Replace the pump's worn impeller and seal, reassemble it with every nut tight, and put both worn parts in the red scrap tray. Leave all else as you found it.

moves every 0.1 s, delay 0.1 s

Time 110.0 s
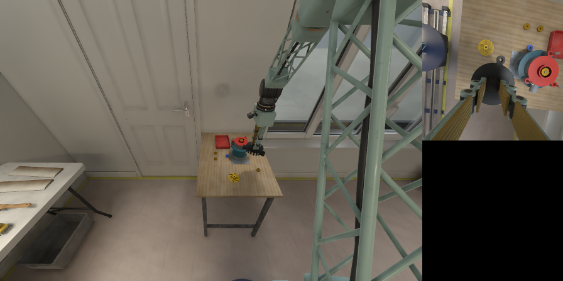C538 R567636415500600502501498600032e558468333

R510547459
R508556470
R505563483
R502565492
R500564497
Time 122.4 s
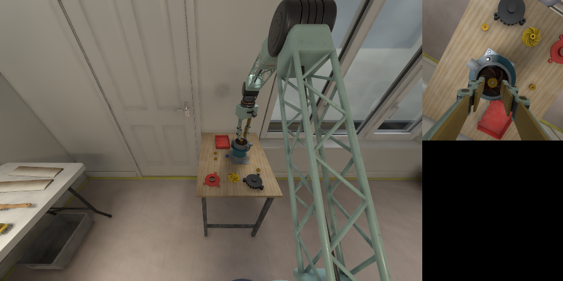C538 R556650462500600500407500463041e553498366

hold
R500507500
R500513500
R500517500
R500514500
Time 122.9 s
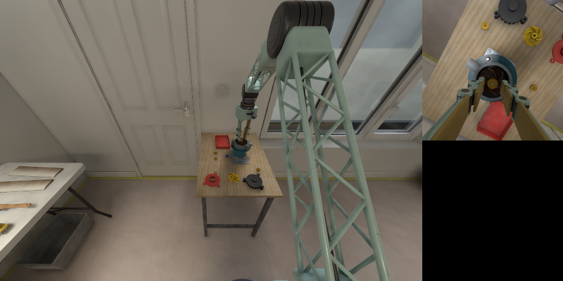C538 R556654462500600500407500462041e553499367

R500510500
R500508500500500500474
R500504500
hold
R500500500
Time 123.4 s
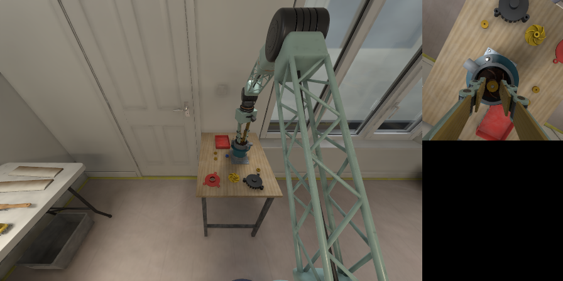C538 R556658462500600500407500462029e553501369

hold
hold
R500500500500498500500
R500500500500483500500
R500500500500467500500
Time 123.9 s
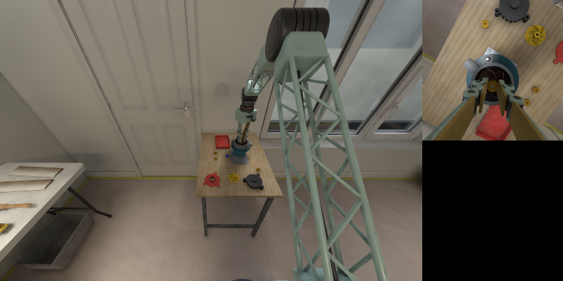C538 R556658462500600500408500460024e553501369

R500500500500458500500
R500500500500457500500
R500500500500457500500
R500500500500457500500
R500500500500457500500
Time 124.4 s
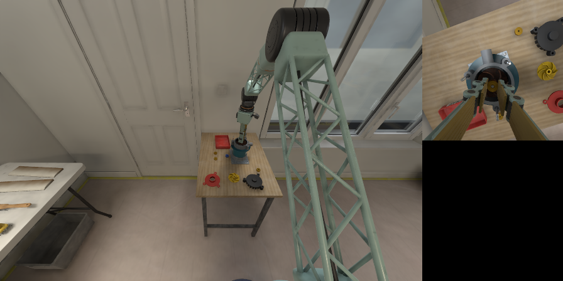C538 R556658462500600500460500408024e553501369

R500500500500457500500
R500500500500457500500
R500500500500457500500
R500500500500457500500
R500500500500457500500
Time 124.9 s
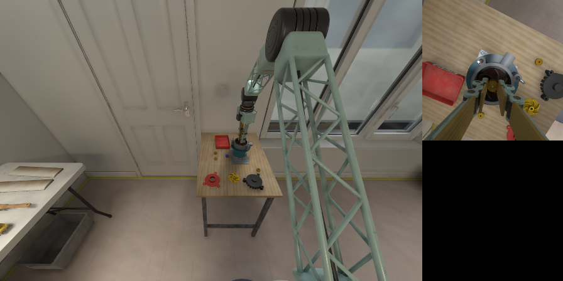C538 R556658462500600500536500407024e553501369

R500500500500457500500
R500500501500457500500
R500500501500457500500
R500500501500457500500
R500500501500457500500
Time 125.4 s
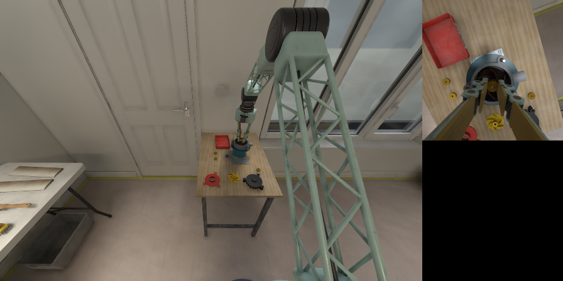C538 R556658462500600500591500459024e553501369

R500500501500457500500
R500500501500457500500
R500500501500457500500
R500500501500457500500
R500500501500457500500
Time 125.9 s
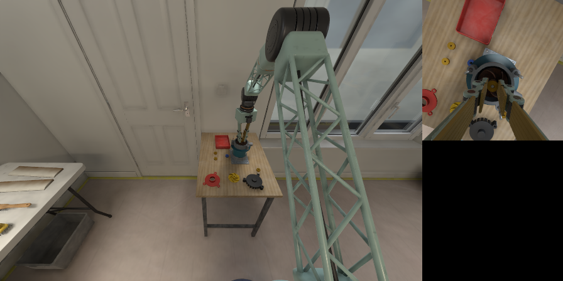C538 R556658462500600500594500535024e553501369

R500500501500457500500
R500500501500457500500
R500500501500457500500
R500500501500457500500
R500500501500457500500
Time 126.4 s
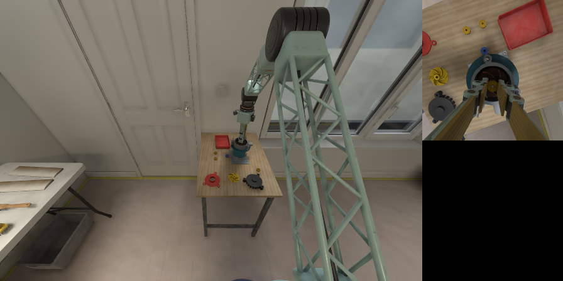C538 R556658462500600500542500591024e553501369

R500500500500457500500
R500500500500457500500
R500500500499457500500
R500500500499458500500
R500500500500458500500
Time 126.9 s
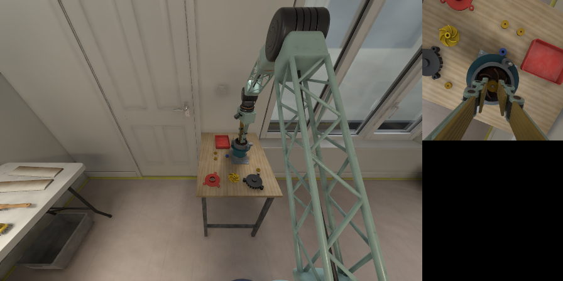C538 R556658462500600500466500594024e553501369

R500500500500457500500
R500500500500457500500
R500500500500457500500
R500500500500457500510
R500500500500467500500
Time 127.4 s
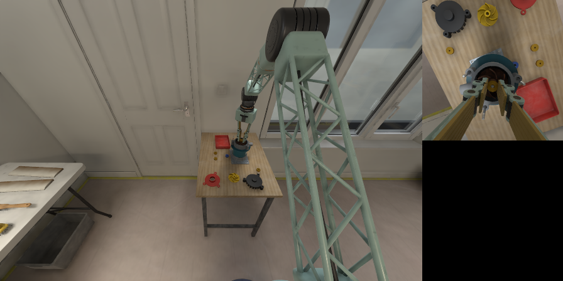C538 R556658462500600500410500544024e553501369

R500500500500484500500
hold
hold
R500500500500511500500
R500500500500528500500
